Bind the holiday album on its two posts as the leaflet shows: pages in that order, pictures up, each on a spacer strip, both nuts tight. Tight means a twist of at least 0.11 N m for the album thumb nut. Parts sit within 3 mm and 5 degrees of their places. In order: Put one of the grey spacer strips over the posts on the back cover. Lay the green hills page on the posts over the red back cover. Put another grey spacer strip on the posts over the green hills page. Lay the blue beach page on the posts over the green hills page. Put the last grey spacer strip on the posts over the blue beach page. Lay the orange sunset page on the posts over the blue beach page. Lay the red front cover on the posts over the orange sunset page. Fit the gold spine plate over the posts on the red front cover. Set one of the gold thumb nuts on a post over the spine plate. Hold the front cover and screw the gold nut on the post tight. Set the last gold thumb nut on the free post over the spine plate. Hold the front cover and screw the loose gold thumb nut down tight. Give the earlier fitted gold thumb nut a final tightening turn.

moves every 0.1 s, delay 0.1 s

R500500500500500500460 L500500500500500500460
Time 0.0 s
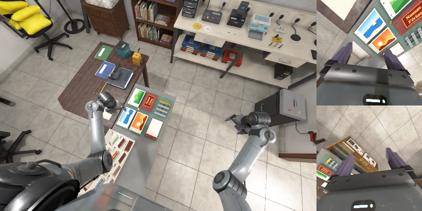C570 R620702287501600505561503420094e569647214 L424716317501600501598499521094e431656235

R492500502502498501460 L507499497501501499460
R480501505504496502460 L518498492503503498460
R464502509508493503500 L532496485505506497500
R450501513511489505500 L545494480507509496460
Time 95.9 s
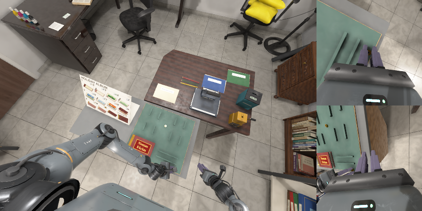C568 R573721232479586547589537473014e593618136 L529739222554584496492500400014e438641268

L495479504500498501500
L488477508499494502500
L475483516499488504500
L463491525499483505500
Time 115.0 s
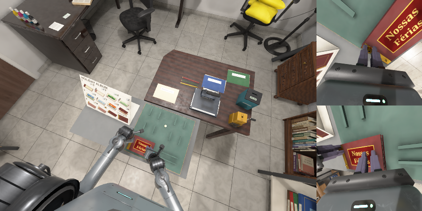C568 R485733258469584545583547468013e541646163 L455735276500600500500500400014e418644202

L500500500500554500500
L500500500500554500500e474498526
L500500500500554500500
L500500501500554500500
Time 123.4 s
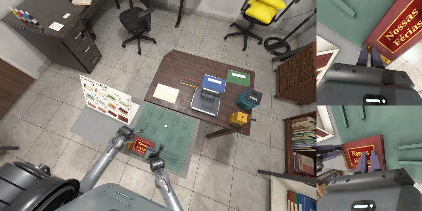C568 R485733258469584545583547469013e541646163 L455734276500600500500500400015e418644202

L500500500500555500500e472499524
L500500500500554500500
L500500500500554500500
L500500500500555500500
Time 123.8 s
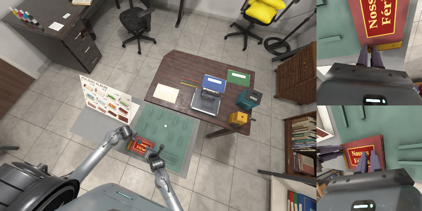C568 R485733258469584545583547469013e541646163 L455734276500600500427500432014e406643212

L500500500500555500500e475493538
L501500500500554500500
L501500500500554500500
L501500500500555500500
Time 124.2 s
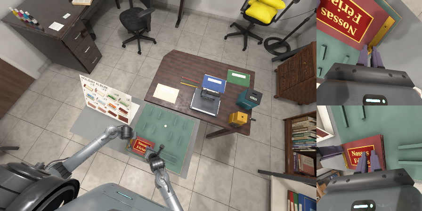C568 R485733258469584545583547468013e541646163 L455734276500600500400500508014e396640227

L501500500500555500500
L501500500500554500500
L501500500500553500500
L501500500500553500500
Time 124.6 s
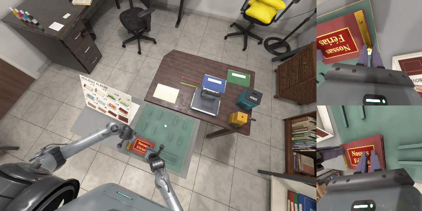C568 R485733258469584545583547468013e541646163 L454734276500600500439500579014e389636243

L501500500500553500500
L501500500500553500500
L501500500500554500500
L501500499499553500500
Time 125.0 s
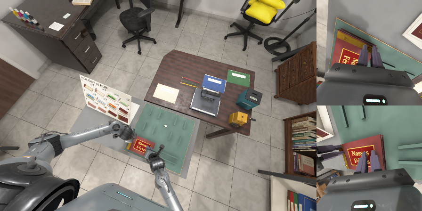C568 R485733258469584545583547468013e541646163 L454734276500600500517500599014e387631256

L501500499499553500500
L501500499500553500500
L501500499500553500500
L501500499500554500500
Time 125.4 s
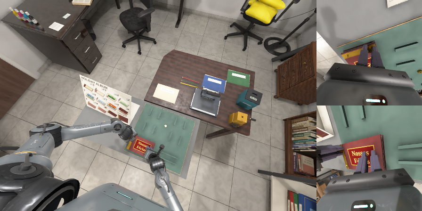C568 R485733258469584545583547468013e541646162 L454734277500600500584500554014e388626265

L501500499499554500500
L501500499499553500500
L501500499500553500500
L501500499500553499500
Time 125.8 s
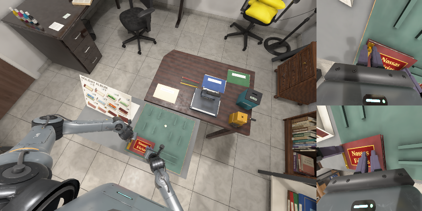C568 R485733258469584545583547468013e541646162 L454734277499600500597500475014e390623273

L501500499500553500500
L501500499500553500500
L500500499499553500500
L500500499499554500500
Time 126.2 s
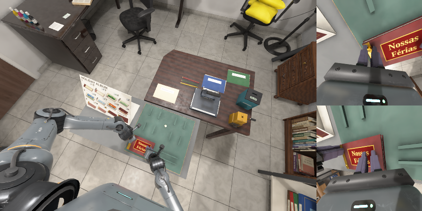C568 R485733258469584545583547468013e541646163 L455735276500600500547500412014e392619279

L500500499500554500500
L500500499500549500500
L500500500500530500500
L500500500500510500500
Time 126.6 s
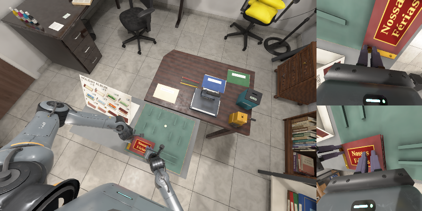C568 R485733258469584545583547468013e541646163 L455735276500600500470500405014e396616286

hold
L500500500500500500500
L500500500500500500513
L500500500500498500500
L500500500500492500500
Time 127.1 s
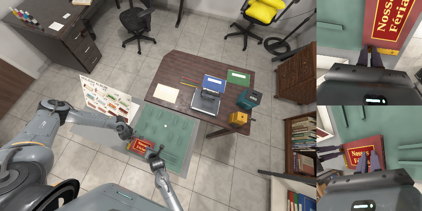C568 R485733258469584545583547469013e541646163 L455735276500600500461500408014e396615286

L500500500500475500500
L500500500500458500500
L500500500500451500500
L500500500500450500500
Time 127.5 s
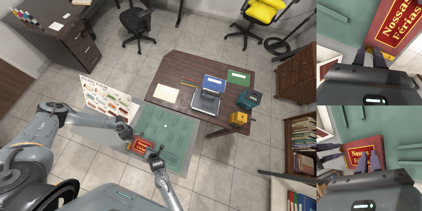C568 R485733258469584545583547468013e541646163 L455734276500600500497500400027e394617283

L500500500500450500500
L500500500500449500500
L500500500500449500500
L499500500500450500500
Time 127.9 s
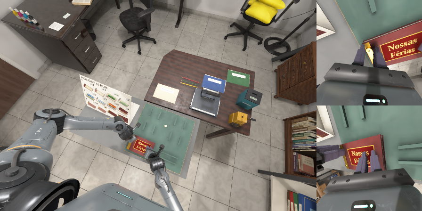C568 R485733258469584545583547468013e541646163 L455734276500600500568500427027e391621277

L499500500500450500500
L500500500500449500500
L501500500500450500500
L500500500500450500500
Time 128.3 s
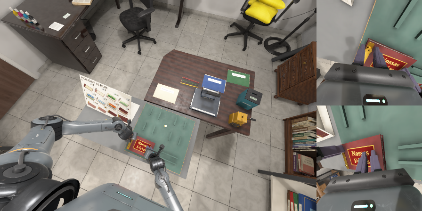C568 R485733258469584545583547468013e541646163 L455734276500600500600500496027e389624270

L500500500500450500500e498507487
L500500500500449500500
R501503499500500500500 L501500500500449500500
L500500499500450500500
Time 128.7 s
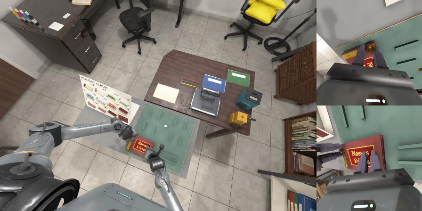C568 R485733258469584545583547468013e541646163 L455734277500600500574500567027e388627264

L500500500500450500500
L500500500500450500500
L500500500500450500500
L500500500500450500500
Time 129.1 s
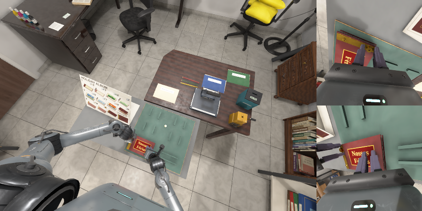C568 R485733258469584545582547469013e541646162 L455734276500600500505500600027e387631255

L500500500500450500500
L500500500500450500500
L500500500500450500500
L500500500500449500500
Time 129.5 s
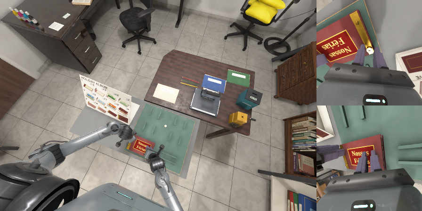C568 R485733258469584545582547469013e541646162 L455734277500600500434500575027e389636243

L500500500500450500500
L500500500500450500500
L500500500500450500500
L500500500500450501500
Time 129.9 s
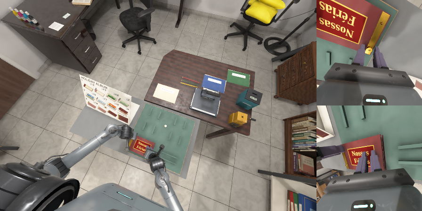C568 R485733258469584545582547468013e541646162 L455734277500600500400500506027e395640227

L500500500500450501500e520505470
L501500500501451500500
L500500500501451500500
L500500499500454500473
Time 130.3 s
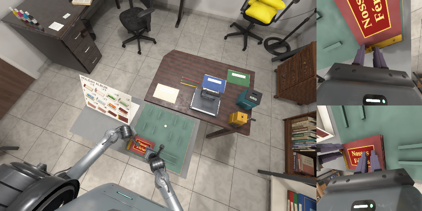C568 R485733258469584545582547468013e541646163 L455734277500600500425500434027e405643213

L500500500500472500500
L500500501501496500500
L499500501501522501500e485499514
L500500500500542500500
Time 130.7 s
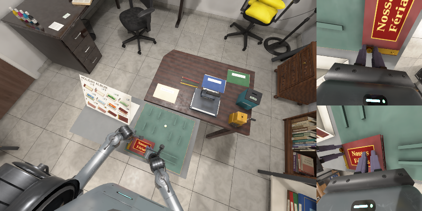C568 R485733258469584545582547469013e541646163 L455734276500600500459500409015e411644207

L500500501500551500500e476497529
L500500501500553500500
L500499501500553500500
L500499501500553500500e476492538
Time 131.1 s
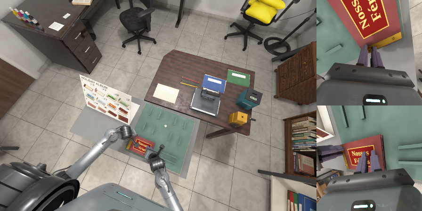C568 R485733258469584545582547469013e541646163 L455734276500600500410500457014e402642218

L500500501500553500500
L500500501500553500500
L501499501501553500500
L501499501501553500500
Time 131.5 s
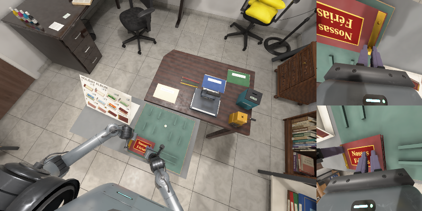C568 R485733258469584545582547468013e541646163 L455735276500600499406500535014e393639234

L501500500500553500500
L501500500500553500500
L501500500500552500500
L501500500500552500500
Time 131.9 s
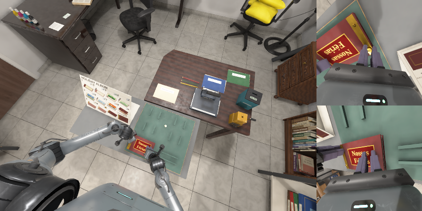C568 R485733258469584545582547468013e541646162 L455735277500600500460500592014e388634248

L501500499500552500500
L501500499500552500500
L501500499500552500500
L501500499499552500500
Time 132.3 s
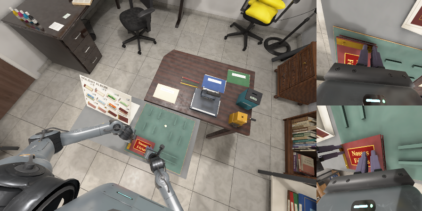C568 R485733258469584545582547468013e541646162 L455735277500600500538500593014e387629259

L501500499499552500500
L500500499500552500500
L500500499500552500500
L500500499500552500500
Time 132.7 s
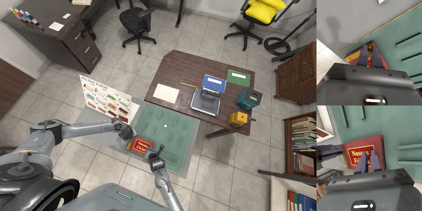C568 R485733258469584545582547468013e541646162 L455735277500600500593500538014e388625268

L500500499500552500500
L500500499500552500500
L500500500500552500500
L501500500500552500500
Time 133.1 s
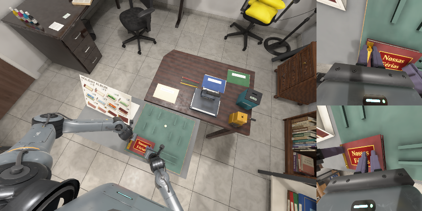C568 R485733258469584545582547469013e541646163 L454735276500600500592500460015e390622275

L501499500500552500500
L501499500500552500500
L501500500500552500500
L501500499499552500500
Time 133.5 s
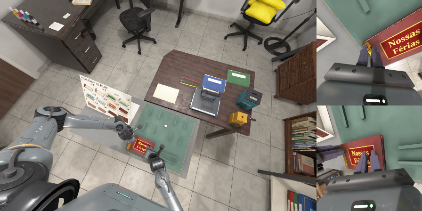C568 R485733258469584545582547469013e541646163 L454735277500600500535500406014e393618281

L500500499499552500500
L500500499500548500500
L500500499500530500500
hold
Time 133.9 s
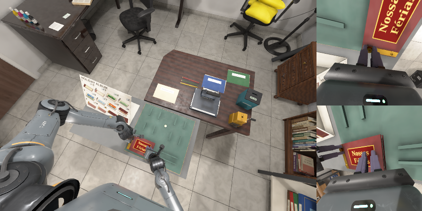C568 R485733258469584545582547469013e541646162 L455735277500600500460500408014e397615287

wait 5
L499500499
hold
hold
L499500499500501500513
hold
hold
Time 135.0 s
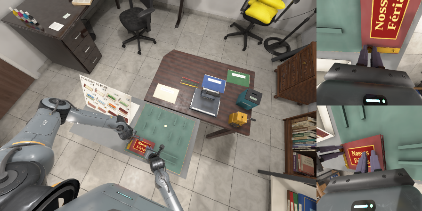C568 R485733258469584545582547469013e541646162 L455735277500600500452500412014e397615288

hold
L500499500500500500500
hold
R502499499 L503497501501498500500
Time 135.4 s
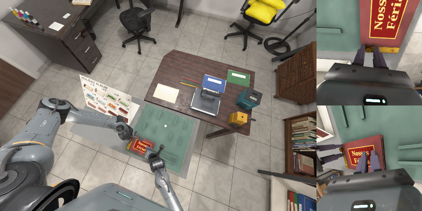C568 R485733258469584545582547469013e541646163 L454734276500600500452500413027e397615288

R503492498 L508492503501496499500
R514486495 L521489507503490495500
R529484492500500499500e517494480 L537490514505481491500
R543486487501499498500e524492476 L550491517506474488500
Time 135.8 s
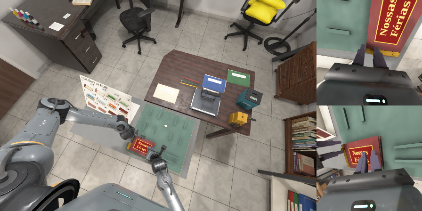C568 R489729257470584545583547468014e543645160 L461731279505600504463505407027e397614288

R550489485501499497500e530491475 L555492519506471487500
R553491484e532489477 L555494520505471485500
R553491484501500498500e533487478 L555496521504472484500
R553492484501499498500e533485480 L555499521502472483500
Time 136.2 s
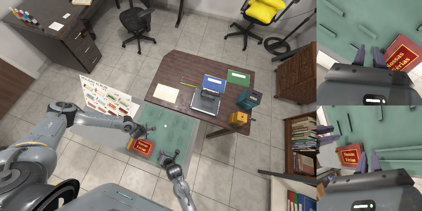C568 R512724250472585545584544470014e556641149 L485728288521596518508516402027e402620286

R553493484501499498500e533484483 L555503520501473482500
R553495484501499497500e533483485 L554504520501474481500
R553497484e533483487 L553505519500475480500
R553499484500500498500e532482490 L542504516499480483500
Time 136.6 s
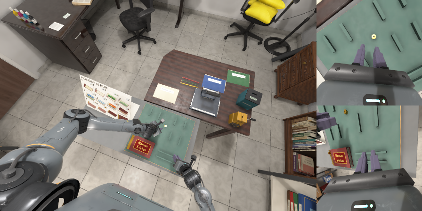C568 R535721243475585546587541472014e571634141 L509729297537588531551509414027e412629281

R554500484501499497500e531480491 L526502510499488490500
R553500484501499497500e530479493 L511501505500495495500
R552500483500499498500e528479494 L504500502
R547500486500499498500
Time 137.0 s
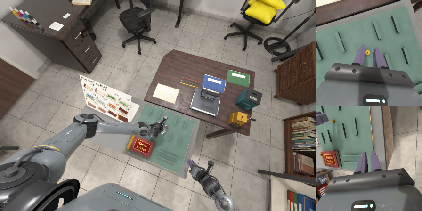C568 R560720236478586547588538473014e585625137 L519730301543583536565500424027e420634277

R536500490 L500500500500500500500
R522500494501500499500
R509500497
hold
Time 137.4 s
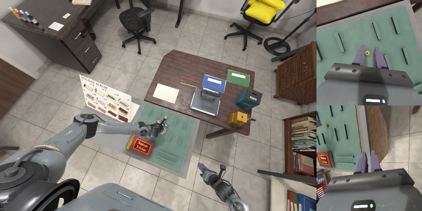C568 R574720232479585547589537474014e593619136 L519730301543583536565500424027e420634277

hold
hold
hold
L500504500
L500509500
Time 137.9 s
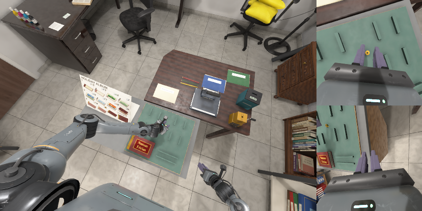C568 R574720232479585547589537474014e593618136 L519730301543583536565500424027e420634277

L500513500
L500516500
L500515500
L500511500
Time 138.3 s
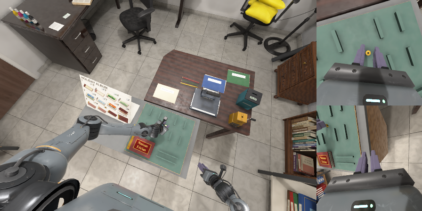C568 R574720232479586547589537474014e593618136 L519736301543583536565500424027e423636276

L500507500
L500505500
hold
hold
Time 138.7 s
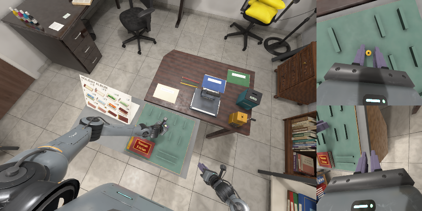C568 R573720232479585547589537474014e593618136 L519739301543583536565500424027e425637275

L499500500500500500473
hold
L500500500
hold
hold
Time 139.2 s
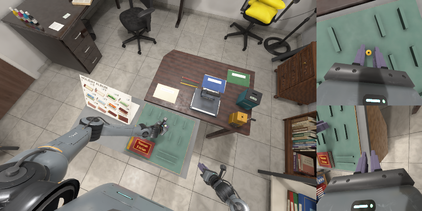C568 R573720232479585547589537474014e593618136 L519739301543583536565500424019e425637275

hold
hold
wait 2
L500493500
L499485500
